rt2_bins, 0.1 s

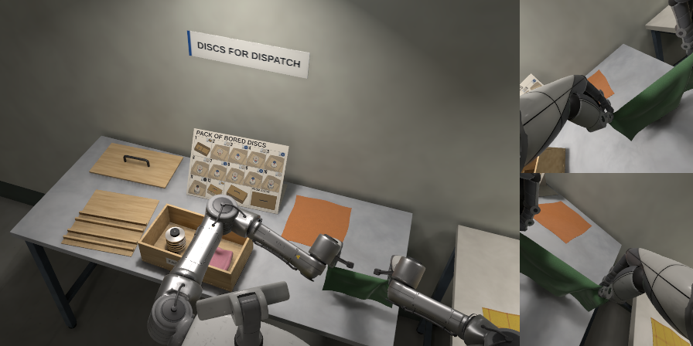R 583 -331 174, 0 1 -100, 100 5 0, 0, tips 17 44 135, 22 58 137, 6 55 136, -11 52 132. L 582 -123 173, -1 1 -100, -100 7 1, 0, tips 18 -49 132, 24 -62 136, 6 -57 134, -11 -55 132. Base. Camera -464 -180 1539, 70 22 -68, 32 -95 2

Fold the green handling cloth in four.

0 128 128 128 128 128 128 255 128 128 128 128 128 128 128 128 128 128 128 128 128 128 128 128 128 128 255 128 128 128 128 128 128 128 128 128 128 128 128 128 128 128
